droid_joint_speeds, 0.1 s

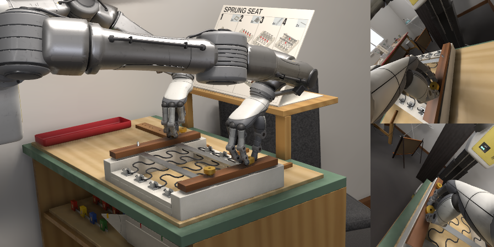R joints 77 31 -85 39 -70 109 22, 648 -186 110, -1 0 -100, -100 -1 1, 18, tips 15 32 134, 26 66 136, 6 66 134, -11 46 60. L joints 89 34 -126 53 -17 78 44, 650 136 110, 0 -1 -100, 79 61 0, 19, tips 16 -32 134, 26 -67 135, 6 -68 135, -12 -47 60. Torso joints 752. Base. Camera -288 -1266 592, 55 79 -26, 81 -58 -5

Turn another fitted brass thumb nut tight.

[-0.36, 0.45, 0.39, 0.47, 0.62, -0.82, 1.83, 0.97, 0.000, 0.000, 0.000, 0.000, 0.000, 0.000, 0.000, 0.000, 0.000, 0.000, 0.000, 0.000, 0.08, -0.57, -0.21, -0.65, -0.70, 0.88, -1.66, 0.96, 0.000, 0.000, 0.000, 0.000, 0.000, 0.000, 0.000, 0.000, 0.000, 0.000, 0.000, 0.000, 0.006, 0.000, 0.000, 0.00]
